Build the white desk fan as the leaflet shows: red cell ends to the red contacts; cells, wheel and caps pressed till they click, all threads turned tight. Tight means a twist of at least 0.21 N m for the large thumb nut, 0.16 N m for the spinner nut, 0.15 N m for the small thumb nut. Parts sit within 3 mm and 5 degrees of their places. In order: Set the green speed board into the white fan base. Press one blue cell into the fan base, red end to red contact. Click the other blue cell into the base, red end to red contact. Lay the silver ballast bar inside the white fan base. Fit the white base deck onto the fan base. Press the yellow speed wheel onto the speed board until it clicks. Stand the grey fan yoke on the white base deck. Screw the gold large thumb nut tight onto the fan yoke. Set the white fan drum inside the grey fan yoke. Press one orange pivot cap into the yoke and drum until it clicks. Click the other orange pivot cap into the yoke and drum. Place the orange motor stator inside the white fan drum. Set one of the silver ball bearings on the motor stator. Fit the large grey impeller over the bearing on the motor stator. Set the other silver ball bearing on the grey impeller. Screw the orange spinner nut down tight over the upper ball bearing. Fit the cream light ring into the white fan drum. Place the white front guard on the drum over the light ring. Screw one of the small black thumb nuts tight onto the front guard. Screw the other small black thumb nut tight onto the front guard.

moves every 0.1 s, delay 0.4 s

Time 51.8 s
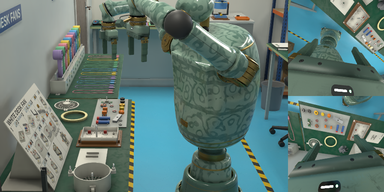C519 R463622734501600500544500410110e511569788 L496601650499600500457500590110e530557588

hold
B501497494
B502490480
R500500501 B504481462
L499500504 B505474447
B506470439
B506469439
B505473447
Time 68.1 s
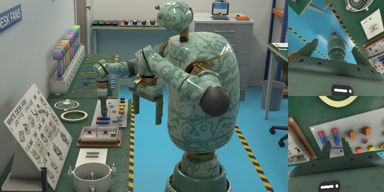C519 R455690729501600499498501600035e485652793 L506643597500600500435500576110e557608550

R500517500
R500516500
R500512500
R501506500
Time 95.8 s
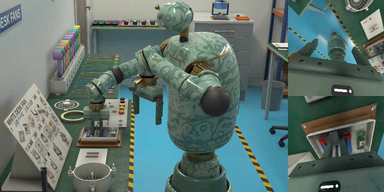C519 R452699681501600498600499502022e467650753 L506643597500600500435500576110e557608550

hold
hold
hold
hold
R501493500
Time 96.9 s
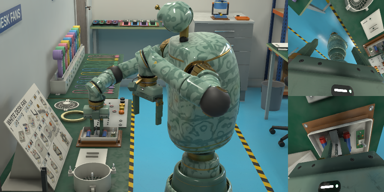C519 R452696681501600498600499502027e465648753 L506643597500600500435500576110e557608550

R500500481500481500503
R500504481500481500500e503510479
R501504481500481500500e504511478
R501504481500481500500
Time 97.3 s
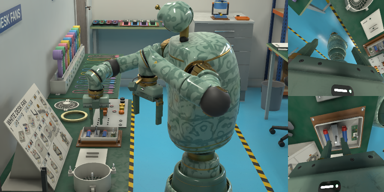C519 R452684679501600498599500511030e462639750 L506643597500600500435500576110e557608550

R501504481500482501504
R501503480500482501500
R501504481500481500500
R500504481500481500500
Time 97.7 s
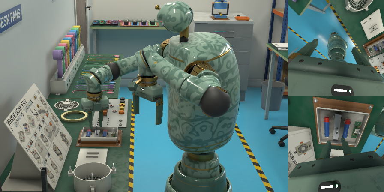C519 R452685671501600498593499538033e463642741 L506643597500600500435500576110e557608550

R501504481500481500504
R501503481499482501500
R501503480499481500500
R501504480500481500500
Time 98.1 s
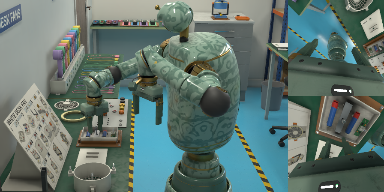C519 R453686662501600499579500562037e465644733 L506643597500600500435500576110e557608550

R501503481500482501504
R501503481500482501500
R500503481500481500500
R501504481499481500500
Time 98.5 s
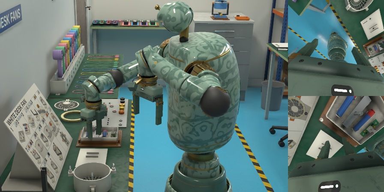C519 R453688654502600499558500581041e468646724 L506643597500600500435500576110e557608550

R501504481499481500504
R501504481500481500500
R501503482500482501500
R501502485499485501500
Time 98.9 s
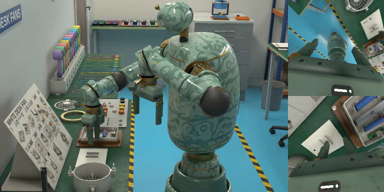C519 R453690645502600499534500594045e472646714 L506643597500600500435500576110e557608550

R500501490499490500500
R500500495500495500500
hold
hold
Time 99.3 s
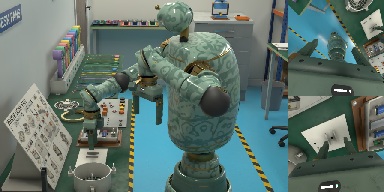C519 R453692637502600499507500600049e476644705 L506643597500600500435500576110e557608550

hold
hold
hold
hold
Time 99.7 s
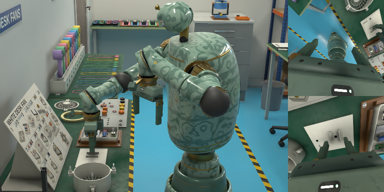C519 R453692635501600499498501600049e478643702 L506643597500600500435500576110e557608550

R499504500499500500500
R498508499
R498512500
R500514500
R500514501
R500510500
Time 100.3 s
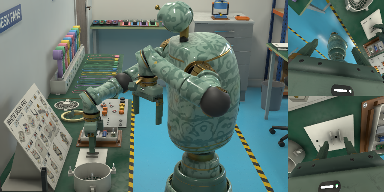C519 R453693634501600498498502600049e478643702 L506643597500600500435500576110e557608550

R500505500
hold
hold
R500499501500500501460
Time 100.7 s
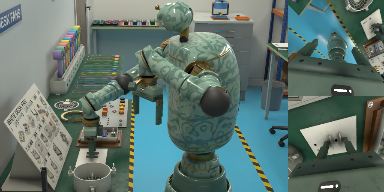C519 R452699634501600498498502600049e479645702 L506643597500600500435500576110e557608550

R500499500500500501460
R500500500500500500467
hold
hold
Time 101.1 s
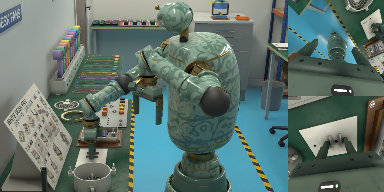C519 R452700634501600498498502600044e480645702 L506643597500600500435500576110e557608550

hold
R500494500
R501486500
R501474500
R500464502500499500500
R500462507500493500500
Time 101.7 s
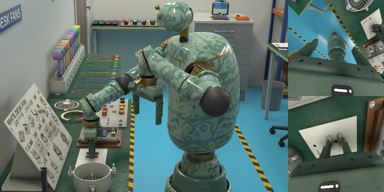C519 R452700634501600498498502600033e480645702 L506643597500600500435500576110e557608550

R501467512500487500500
R501478517500483500500
R500487518500481500500
R500494519500481500500e488499520
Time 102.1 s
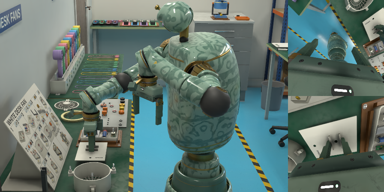C519 R452690635501600498497502600033e477642703 L506643597500600500435500576110e557608550

R500497519501481499500
R501498520501481499500
R501498519500480500500
R500498519500480500500
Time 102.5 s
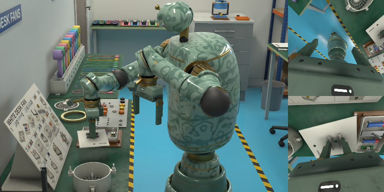C519 R452680641500600498475502597033e473641709 L506643597500600501435500576110e557608550

R500498519500481500500
R501498519501481500500
R501498519501481500500
R500498519500481500500e493498520
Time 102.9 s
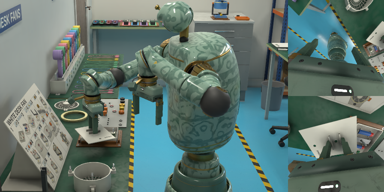C519 R452679649500600498448502586033e469642718 L506643597500600501435500576110e557608550

R500498519500481499500
R500498519500481499500
R501497519500481500500e495496520
R501498519501481500500e495495520
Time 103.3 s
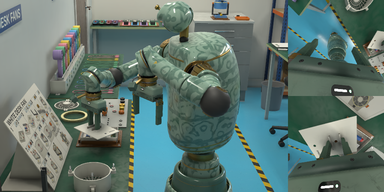C519 R452678657500600499426501568033e467644725 L506643597500600501435500576110e557608550

R501498519501481500500e497498518
R500498519500481500500e497498519
R500498519500481500500e497497520
R500500520500481499500
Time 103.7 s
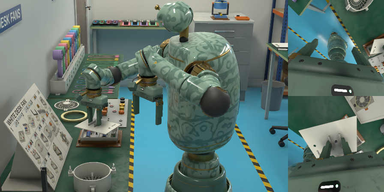C519 R452678665501600498410501544033e464643734 L506643597500600501435500576110e557608550

R501504518501482499500
R501509512501487500500
R500513507500493500500
R501509503
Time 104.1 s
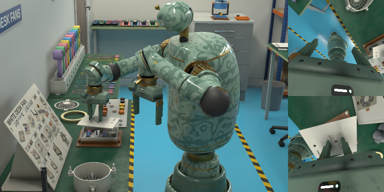C519 R452677673500600499401501517033e463642742 L506643597500600501435500576110e557608550

R500503501
hold
hold
hold
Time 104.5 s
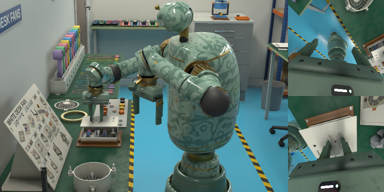C519 R452680678501600499400501498033e465647747 L506643597500600500435500576110e557608550

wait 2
R500503500
R500507500
R500508500
R500506500
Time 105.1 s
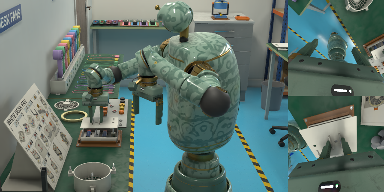C519 R452682679501600499400501497033e465647747 L506643597500600500435500576110e557608550

R501505500
R501505500
R500503500
R500501500
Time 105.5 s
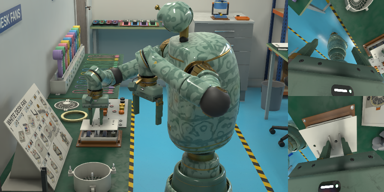C519 R452684679501600499400501497033e466649747 L506643597500600500435500576110e557608550

hold
hold
R501505500
R501510500
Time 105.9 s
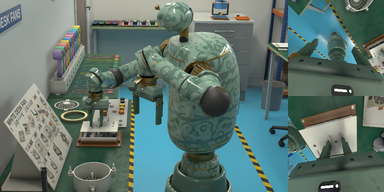C519 R452686679501600499400501497033e467651746 L506643597500600500435500576110e557608550

R500512500
R500512501
R501510501
R501506500
R500502500
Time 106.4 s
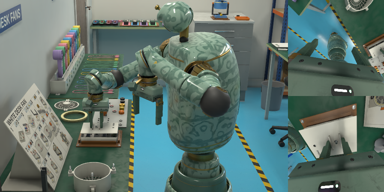C519 R452688678501600499400501497033e468653746 L506643597500600500435500576110e557608550

hold
hold
R500502500500500500511
hold
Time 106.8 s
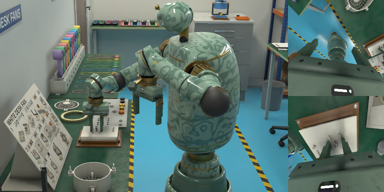C519 R452692679501600499400501498033e470656746 L506643597500600500435500576110e557608550

hold
hold
hold
hold
R500493501
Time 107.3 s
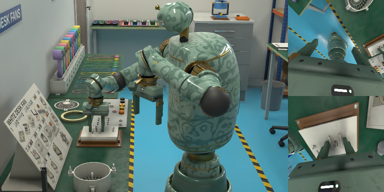C519 R452693678501600499400501498044e470656746 L506643597500600500435500576110e557608550

R501484502
R502474507500501500500e490481508
R505472516500503500500e490479517
R509482532500506500500e496486533
R513497546500508500497
R515505552500509500500
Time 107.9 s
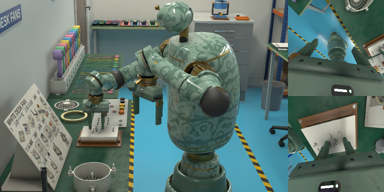C519 R452688679501600499400501498044e468654747 L506643597500600500435500576110e557608550

R516506553500510499500
R516506553501510499500
R516506554501510499500
R515506553500509499500e530500549
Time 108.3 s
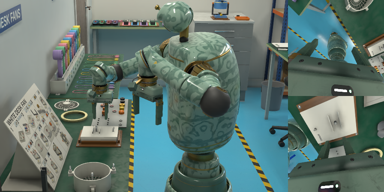C519 R456683694500600498400500507041e467649760 L506643597500600501435500576110e557608550

R516506554500509499500e536499549
R516506553501509499500
R516506554501510500497
R516506554501510500497
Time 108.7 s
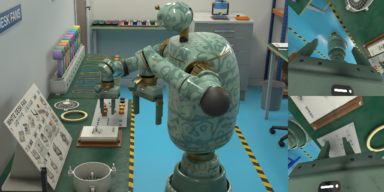C519 R462685713500600499402500519041e475648782 L506643597500600501435500576110e557608550

R516506554500509499500
R516506552500509499500
R514505548501508500500
R510503536501506500500
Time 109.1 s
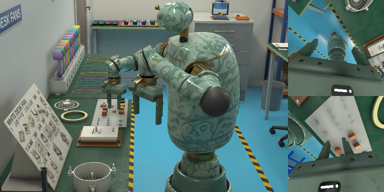C519 R469688738500600498406501534038e491646803 L506643597500600501435500576110e557608550

R507501524500504500500
R503500511
R502500504500501500500
hold
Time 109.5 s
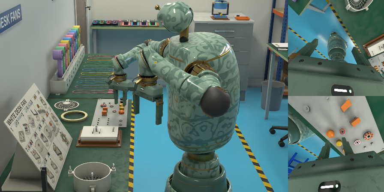C519 R474690759500600499411501545038e510629819 L506643597500600501435500576110e557608550

R500500500
hold
hold
hold
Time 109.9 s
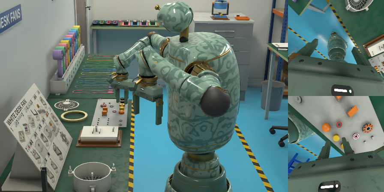C519 R476690763500600499412501547038e515619822 L506643597500600500435500576110e557608550

R500505500
R500510499
R500514499
R500516500501500500500
R501514501
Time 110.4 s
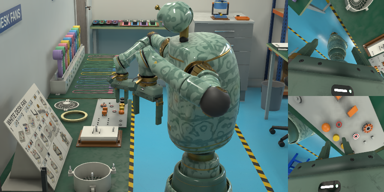C519 R475690763500600499412501548038e515619822 L506643597500600500435500576110e557608550

R501511500
R500506500500500500500
hold
hold
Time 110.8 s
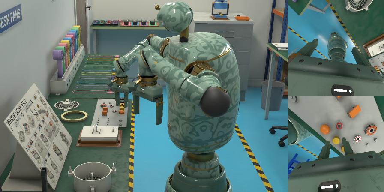C519 R475696763500600499412501548038e514623821 L506643597500600500435500576110e557608550

R501500500500500500462
hold
hold
hold
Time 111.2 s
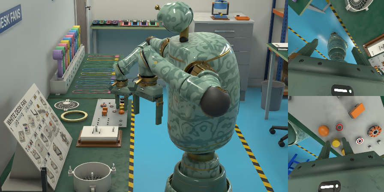C519 R475699763501600499412501548038e514625821 L506643597500600500435500576110e557608550

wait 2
R500494500
R500488498
R499482490
R498479478
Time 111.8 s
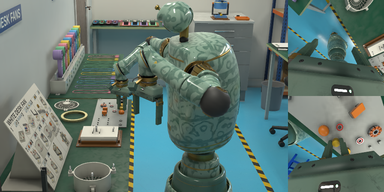C519 R475699763501600499412501548023e514625821 L506643597500600500435500576110e557608550

R498483463
R497489453
R496492447
R496492445500499500500
